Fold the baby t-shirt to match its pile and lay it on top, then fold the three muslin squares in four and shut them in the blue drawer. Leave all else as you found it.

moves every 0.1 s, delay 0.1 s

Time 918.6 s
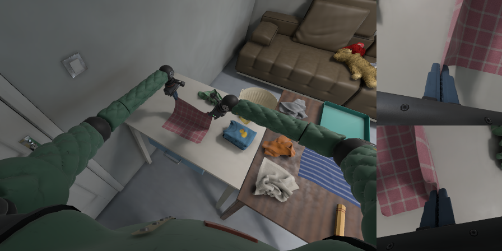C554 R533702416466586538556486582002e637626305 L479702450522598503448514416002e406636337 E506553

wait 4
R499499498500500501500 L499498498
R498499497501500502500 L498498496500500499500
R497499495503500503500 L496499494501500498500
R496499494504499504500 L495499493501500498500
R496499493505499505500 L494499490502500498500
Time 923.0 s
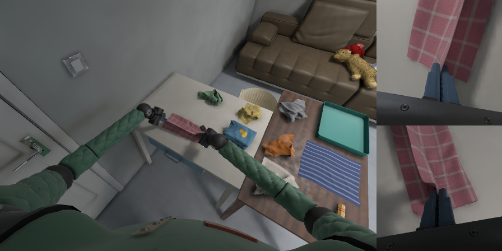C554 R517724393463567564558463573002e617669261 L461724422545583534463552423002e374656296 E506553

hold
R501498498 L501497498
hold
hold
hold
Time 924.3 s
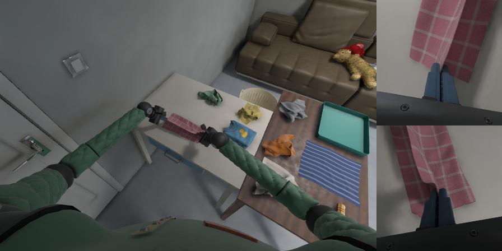C554 R518722394462568563557464574002e619667263 L462722424544584532462550422002e375655298 E506553

R507485508496499501500 L507484509496501503500
R508484510495498501500 L508483510495501503500
R508485509495499501500 L508484510495501504500
R507486510495499501500 L508485510495501504500
R507490509495499501500 L508487510496501503500
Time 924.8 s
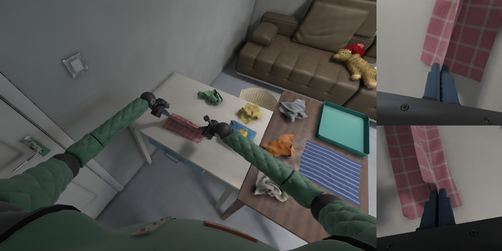C554 R521714399460572556557471577002e624662271 L465714429540589524458541419002e379651307 E506553

R508492511496499501500 L507490510496501503500e516491524
R508495510496499501500 L507492510496501503500
R508495511496498501500 L508493511496500503500
R508495511496498501500 L508494511496500503500
R508495512496499501500 L508493512496501503500
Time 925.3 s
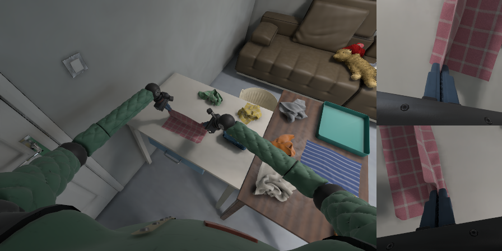C554 R525711405457576550556479580002e626656278 L469710434535592517455532417002e385647317 E506553

R507496512496499501500 L508494512496501503500
R507496512497499501500 L509494512496500503500
R507497510497499501500 L507495511496500503500
R507497510497499501500 L507495510496501502500
R507498510497499502500 L506497509497501502500
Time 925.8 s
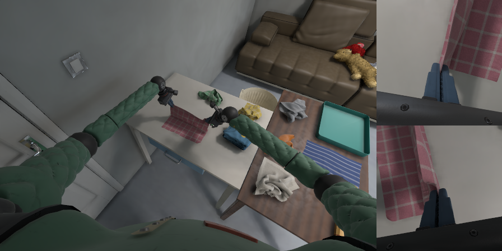C554 R529710412455578543554486583002e627652286 L473708442530595508452522415002e395643327 E506553

R506499510498499502500 L506499508497500502500
R506500509498499501500 L506500508498500502500
R506503508497499501500 L505502509498500502500
R506504508498499501500 L505504508498500502500
R506505508498499501500 L505503507498500502500
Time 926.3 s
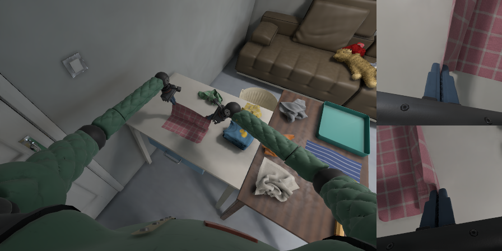C554 R532711416452579539553491584002e626650289 L476709446527596504451517414002e401641332 E506553

R504505507498499501500 L504504506498500502500
R503504504 L503503504
R502502502499500501500 L501501502499500500500
L500499500
hold
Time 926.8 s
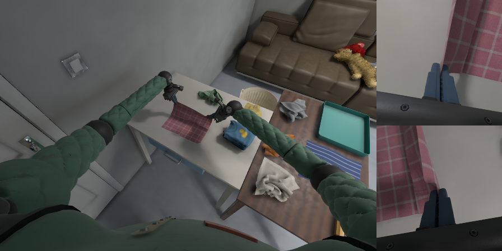C554 R534714420450579536552495585002e624649291 L478711449525597501451513414002e407639335 E506553

R499499499
R499499499
hold
hold
L500499499
R499499500
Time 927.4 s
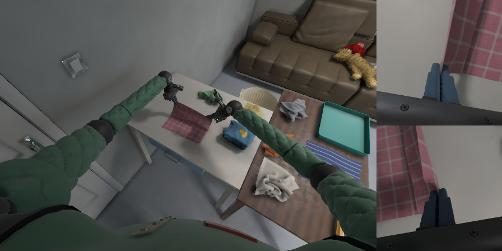C554 R534714420450579535552495585002e624649292 L478711449525597501451513414002e408639336 E506553

L499499499
R499498499
hold
L500498499
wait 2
R501499500 L500499500
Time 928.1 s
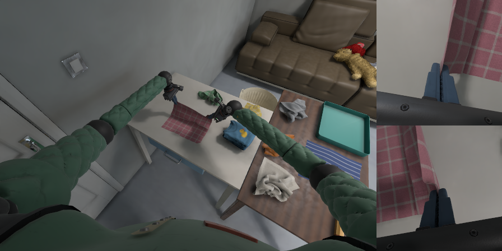C554 R534714420450579536552495585002e624649292 L478712450525597501451513414002e408639336 E506553

R501500501 L501499502501500500500
R502500503 L503500504502500500500
R503501505 L504501505503500499500
R505502507500500499500 L505503507504500499500
R505503508 L505504509504499499500
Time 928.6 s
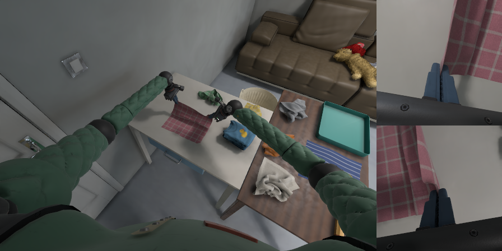C554 R535715422450579535552495585002e623649293 L479713452526596504451516414002e410639336 E506553

R506503509 L506504511505499499500
R507504510500500499500 L507504512505499498500
R507503511 L508505511505499498500
R507504511499500499500 L508505512506500499500
R507504510 L507505512506500499500
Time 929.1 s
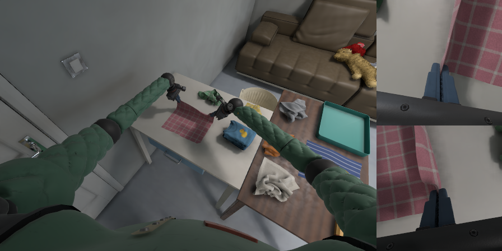C554 R539718428451580535552495585002e621648296 L483716458529595512453525416002e415639337 E506553

R506503510 L507504512506499498500e522493511
R506503510500500499500 L507504510505499498500
R505503508 L506502509505499499500
R504502507 L505502508504499499500
R504501506 L504501507503500499500
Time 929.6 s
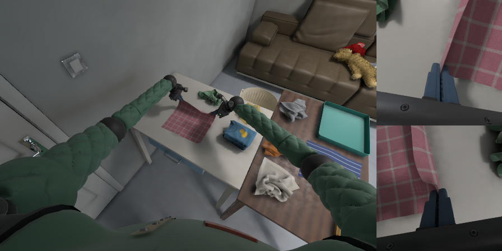C554 R542721434452581534552495585002e617646301 L487720465531593522454534418002e420638339 E506553

R502500504 L503500505503500499500
R502500502 L502499502
L500499500
hold
hold
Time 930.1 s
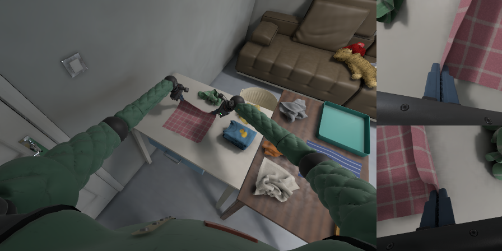C554 R543722435452581534552495585002e617646302 L488721467531592524455537419002e422638339 E506553

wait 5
R498496497500500499500 L498495496
R497494495 L497493494501500499500
R496492494 L496492493
R496492493501501499500 L496491493
R496492493 L496491493501500499500
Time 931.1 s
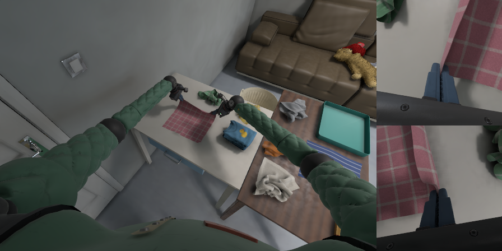C554 R542720434453581534552494585002e618646301 L488719465532591525455538419002e419639338 E506553

R496493493 L495492492
R496492493501500500500 L495493492501500499500
R495493492501500499500 L495492492
R495493491 L494492490500500499500
R494493490501500499500 L494492489501500498500
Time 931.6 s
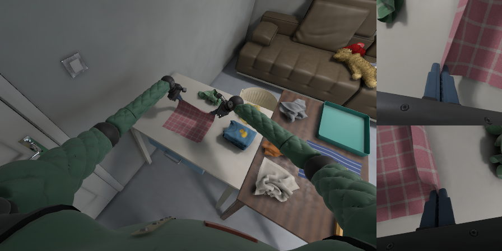C554 R540717430454581536553492585002e621646298 L485715461533591526456539419002e411642333 E506553

R494493489 L494493489
R493494489501500499500 L493493489501500499500
R494494490501501499500 L494494489501500499500
R494494489501501499500 L494494489
R494494489501500499500 L493493489501500499500e493500498
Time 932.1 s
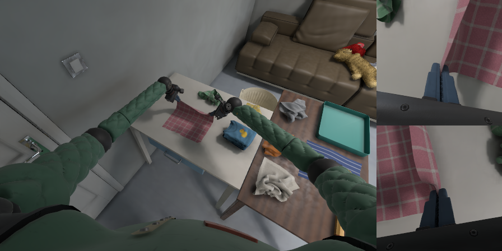C554 R537714426456581538553490584002e623647296 L482713457535590527456541420002e405644329 E506553

R494493490501500499500 L493492489501500498500
R494493490501500499500 L493493488
R493493489501500499500 L494493488501500499500
R493494488501500499500 L494493488501500499500
R493494488502501499500 L492494487501500498500
